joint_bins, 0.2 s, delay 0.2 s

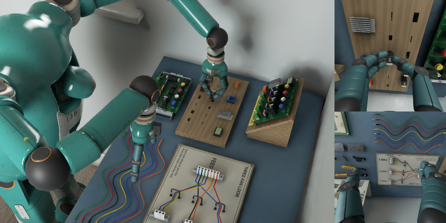R joints 93 66 -65 113 104 -95 -22, 401 -179 262, 0 0 -100, 0 100 0, 126, tips 0 -75 146, 12 74 147, -12 74 147. L joints 88 69 -103 82 103 -59 21, 510 378 56, 4 -1 -100, -99 9 -4, 8, tips 0 12 144, 12 -13 146, -12 -13 146. Torso joints 487. Base. Camera 654 -1151 1357, -14 72 -68, 97 24 5

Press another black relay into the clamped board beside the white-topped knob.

128 128 128 128 128 128 128 255 128 128 128 128 128 128 128 128 128 137 148 121 168 115 131 153 0 128 128 128 128 128 128 128 128 128 128 128 128 128
